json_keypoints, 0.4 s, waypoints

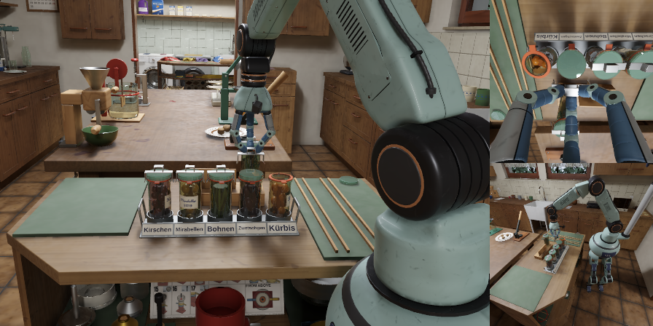R -37 -537 196, 0 -1 -100, 64 -77 1, 12, tips 0 -19 146, 16 10 146, -4 2 145. Base. Camera 407 341 465, -42 -86 -30, -90 43 3
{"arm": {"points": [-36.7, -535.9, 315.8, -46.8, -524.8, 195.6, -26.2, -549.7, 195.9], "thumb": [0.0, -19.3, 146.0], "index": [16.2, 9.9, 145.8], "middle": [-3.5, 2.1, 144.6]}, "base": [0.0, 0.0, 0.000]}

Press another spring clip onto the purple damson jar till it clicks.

{"arm": {"points": [-31.2, -524.4, 305.2, -35.7, -510.5, 185.7, -23.1, -526.0, 185.1], "thumb": [0.0, -13.1, 143.6], "index": [8.9, 3.3, 141.8], "middle": [1.5, -0.8, 141.6]}, "base": [-0.3, 0.0, 0.000]}
